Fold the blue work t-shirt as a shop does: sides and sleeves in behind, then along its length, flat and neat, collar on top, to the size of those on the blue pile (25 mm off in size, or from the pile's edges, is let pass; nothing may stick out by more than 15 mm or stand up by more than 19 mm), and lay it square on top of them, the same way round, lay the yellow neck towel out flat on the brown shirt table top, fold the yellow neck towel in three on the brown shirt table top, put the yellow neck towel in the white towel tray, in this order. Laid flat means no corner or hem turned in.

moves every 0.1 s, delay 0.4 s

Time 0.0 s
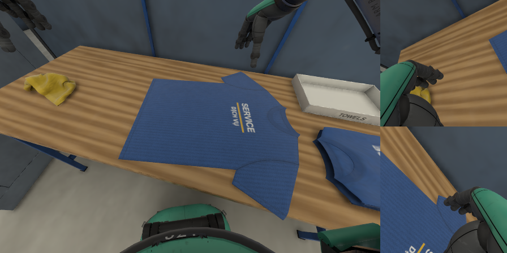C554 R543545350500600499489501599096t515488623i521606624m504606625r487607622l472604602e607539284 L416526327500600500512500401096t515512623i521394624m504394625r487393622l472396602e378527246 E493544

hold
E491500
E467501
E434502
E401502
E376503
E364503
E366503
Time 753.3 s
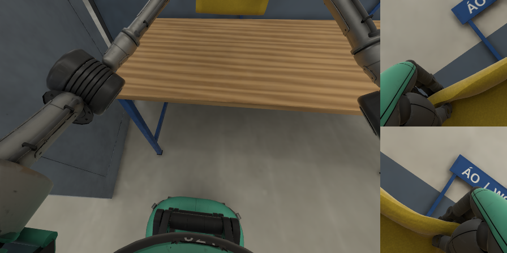C553 R551524415491553584495415553002t515536625i522553627m501551626r488542619l472549609e583544285 L498522417518553583489585448004t516456621i516436626m503438625r487443622l472443609e445544294 E502537

hold
hold
hold
hold
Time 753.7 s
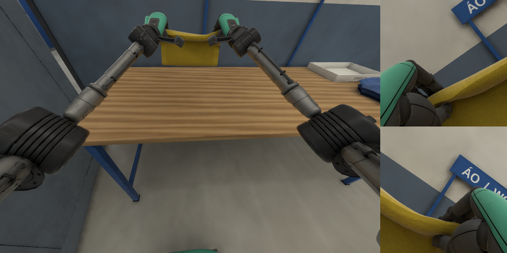C544 R527527418481553582488415552002t515536625i522553627m501551626r488542619l472549609e576548294 L474526413507553584495585447004t516456621i516436626m503438625r487443622l472443609e437547285 E494528

hold
B501497500
B501494500
B502489500
B503485500
R502499500 B505481500
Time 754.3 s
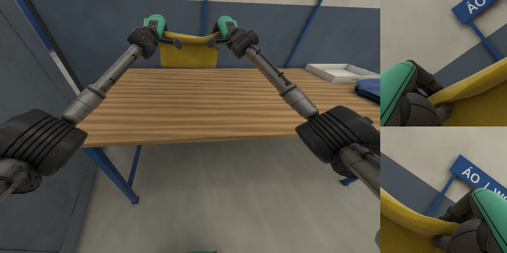C544 R527527418481553582488415552002t515536625i522553627m501551626r488542619l472549609e576548294 L474526413507553584496585447004t516456621i516436626m503438625r487443622l472443609e437547285 E494528

B505478500
B506474500
B507470500
B508466500
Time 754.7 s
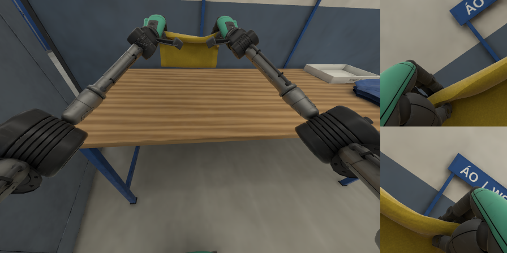C544 R527527418481553582488415552002t515536625i522553627m501551626r488542619l472549609e577548294 L474526413507553584496585447004t516456621i516436626m503438625r487443622l472443609e438547286 E494528

B508463500
B509459500
B510456499
B511452499
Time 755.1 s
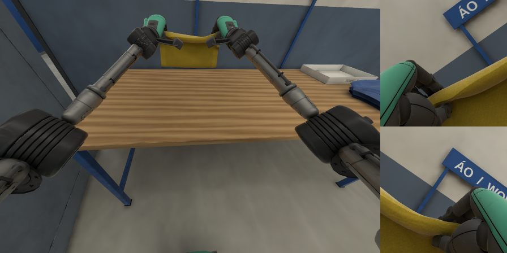C544 R527527418481553582488415552002t515536625i522553627m501551626r488542619l472549609e578548295 L474526413507553584496585447004t516456621i516436626m503438625r487443622l472443609e439547286 E494528

B511449500
B512446500
B512444500
B513442500
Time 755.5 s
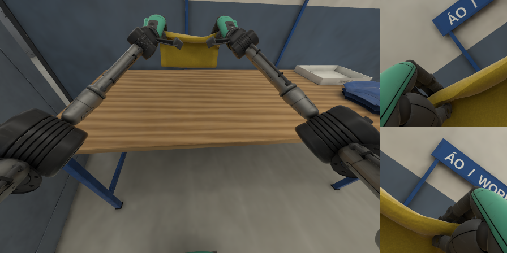C544 R527527418481553582488415552002t515536625i522553627m501551626r488542619l472549609e578548295 L474526413507553584496585447004t516456621i516436626m503438625r487443622l472443609e440547286 E494528

B514439500
B515436499
B515434500
B515432500
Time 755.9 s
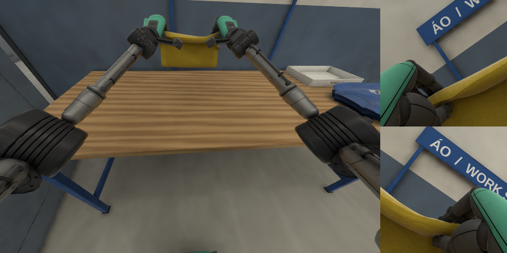C544 R527527418481553582488415552002t515536625i522553627m501551626r488542619l472549609e579548295 L474526413507553584496585447004t516456621i516436626m503438625r487443622l472443609e440547286 E494528

B515431500
B516429499
B516428500
B516427500
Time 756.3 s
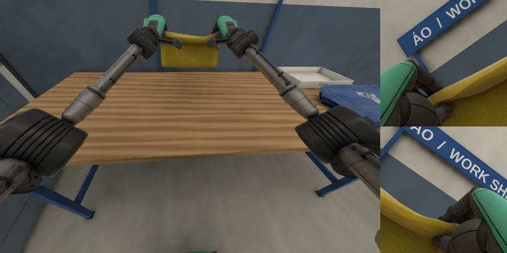C544 R527527418481553582488415552002t515536625i522553627m501551626r488542619l472549609e579548295 L474526413507553584495585447004t516456621i516436626m503438625r487443622l472443609e441547286 E494528

B517426500
B517425499
B517425500
B517425500
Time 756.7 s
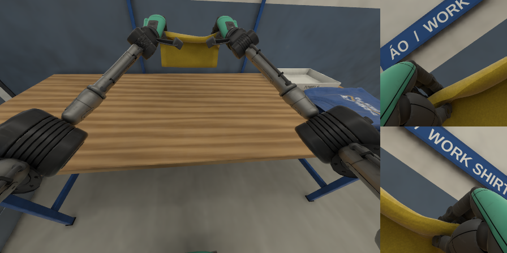C544 R527527418481553582488415552002t515536625i522553627m501551626r488542619l472549609e579548295 L474526413507553584496585447004t516456621i516436626m503438625r487443622l472443609e441547286 E494528

B517425500
B517425499
B516426499
B516426500
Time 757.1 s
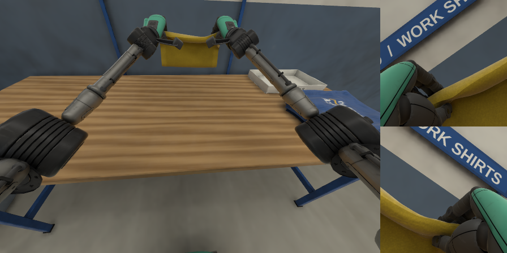C544 R527527418481553582488415552002t515536625i522553627m501551626r488542619l472549609e579547295 L474526413507553584495585447004t516456621i516436626m503438625r487443622l472443609e441547286 E494528

B516427500
B517428500
B516430499
B515431500
